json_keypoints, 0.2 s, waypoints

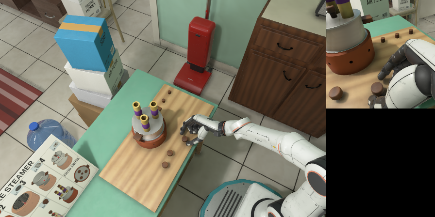R 556 -98 41, 33 59 -74, 87 -49 -1, 23, tips 22 36 177, 21 99 178, 9 62 105, -14 57 94, -30 56 85. Camera 356 289 1090, 32 -38 -87, -82 -57 -5
{"arm": {"points": [516.7, -168.6, 129.3, 537.3, -87.3, 40.8, 574.8, -108.6, 40.5], "thumb": [21.8, 36.0, 176.6], "index": [21.4, 98.8, 177.9], "middle": [9.3, 62.0, 105.0], "ring": [-13.9, 57.3, 94.0], "little": [-30.0, 55.7, 84.5]}}

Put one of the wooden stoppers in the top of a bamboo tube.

{"arm": {"points": [516.5, -167.8, 126.4, 539.7, -88.0, 37.8, 572.5, -106.7, 37.6], "thumb": [21.8, 39.8, 176.7], "index": [21.4, 93.8, 177.9], "middle": [9.2, 62.1, 105.3], "ring": [-14.0, 57.3, 94.2], "little": [-30.2, 55.6, 84.1]}}
